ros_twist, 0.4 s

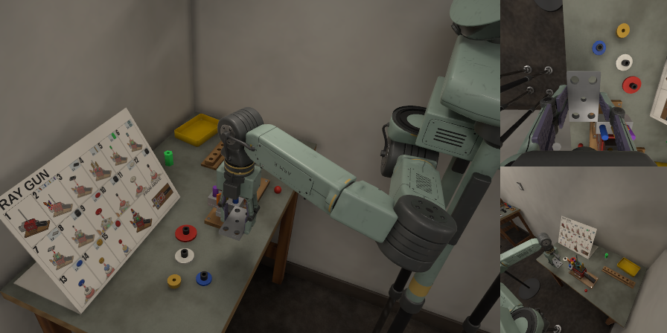R 536 279 914, -1 0 -100, 100 8 -1, 51. Base. Camera 244 870 1571, 33 -72 -61, -89 -45 6

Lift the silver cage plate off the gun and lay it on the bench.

twist: {linear: {x: -0.002, y: 0.000, z: -0.220}, angular: {x: 0.00, y: 0.00, z: 0.00}}
gripper: {position: 0.046}
cmd_vel: {linear: {x: 0.000, y: 0.000}, angular: {z: 0.000}}
